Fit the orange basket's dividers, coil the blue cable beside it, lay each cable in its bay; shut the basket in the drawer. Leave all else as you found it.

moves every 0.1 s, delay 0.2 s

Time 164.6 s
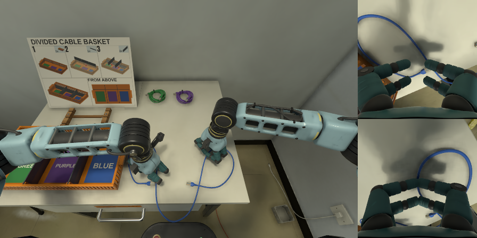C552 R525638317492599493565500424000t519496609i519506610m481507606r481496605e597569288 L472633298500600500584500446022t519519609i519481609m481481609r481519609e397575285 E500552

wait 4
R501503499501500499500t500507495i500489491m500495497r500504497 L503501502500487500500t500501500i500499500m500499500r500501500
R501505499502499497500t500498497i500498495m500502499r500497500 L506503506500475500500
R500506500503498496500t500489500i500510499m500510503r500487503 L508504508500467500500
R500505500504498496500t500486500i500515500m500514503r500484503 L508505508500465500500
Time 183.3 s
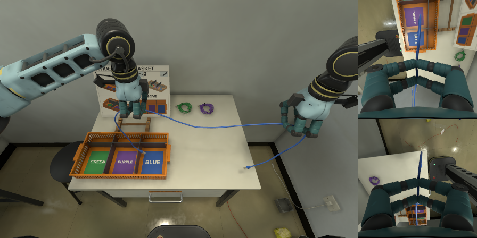C552 R578594317500600500490500401000t519496610i519508610m481506610r481494610e622550255 L465594331500600500508500600000t519504610i519493610m481494609r481506610e400554293 E500552

hold
hold
hold
hold
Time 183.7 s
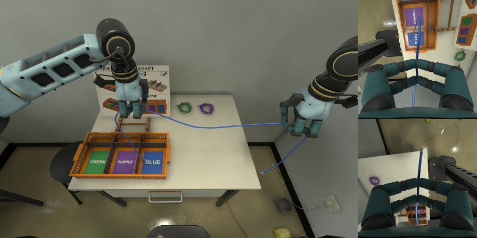C552 R578594317500600500490500401000t519496610i519508610m481506610r481494610e622550255 L465594331500600500508500600000t519504610i519493610m481494609r481506610e400554293 E500552

hold
hold
hold
hold
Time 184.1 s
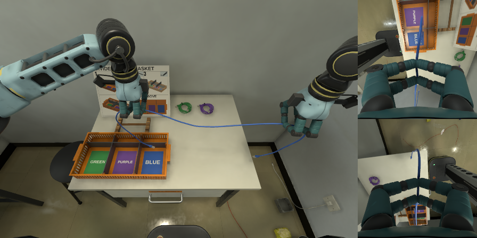C552 R578594317500600500490500401000t519496610i519508610m481506610r481494610e622550255 L465594331500600500508500600000t519504610i519493610m481494610r481506610e400554293 E500552

hold
hold
hold
hold
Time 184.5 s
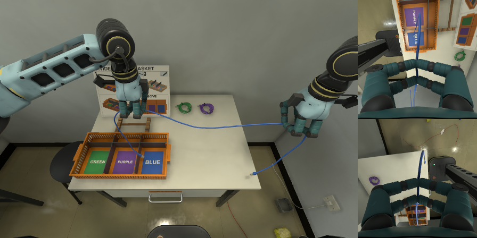C552 R578594317500600500490500401000t519496610i519508610m481506610r481494610e622550255 L465594331500600500508500600000t519504610i519493610m481494609r481506610e400554293 E500552

hold
hold
hold
hold
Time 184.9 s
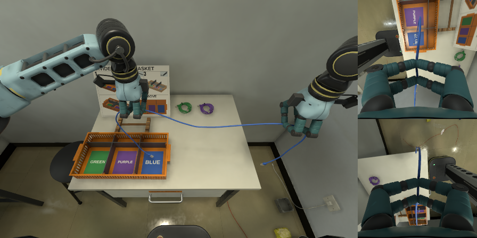C552 R578594317500600500490500401000t519496610i519508610m481506610r481494610e622550255 L465594331500600500508500600000t519504610i519493610m481494609r481506610e400554293 E500552

hold
hold
hold
hold
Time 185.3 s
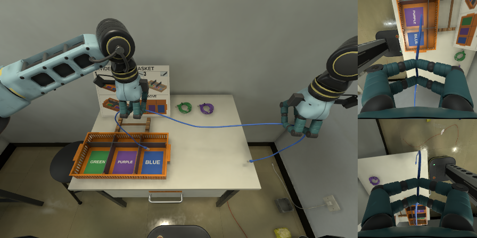C552 R578594317500600500490500401000t519496610i519508610m481506610r481494610e622550255 L465594331500600500508500600000t519504610i519493610m481494609r481506610e400554293 E500552

hold
hold
hold
hold
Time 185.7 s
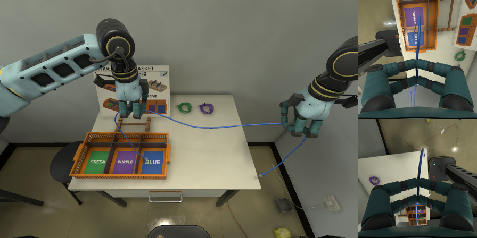C552 R578594317500600500490500401000t519496610i519508610m481506610r481494610e622550255 L465594331500600500508500600000t519504610i519493610m481494609r481506610e400554293 E500552

hold
hold
hold
hold
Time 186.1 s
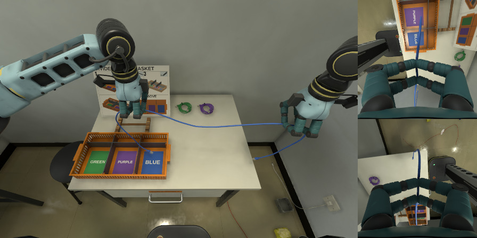C552 R578594317500600500490500401000t519496610i519508610m481506610r481494610e622550255 L465594331500600500508500600000t519504610i519493610m481494610r481506610e400554293 E500552

hold
hold
hold
hold
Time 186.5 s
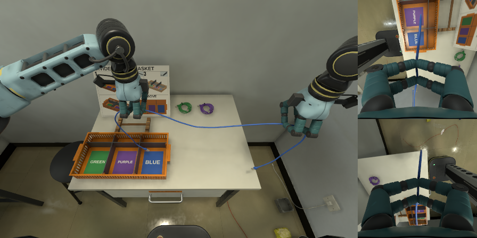C552 R578594317500600500490500401000t519496610i519508610m481506610r481494610e622550255 L465594331500600500508500600000t519504610i519493610m481494610r481506610e400554293 E500552

hold
hold
hold
hold
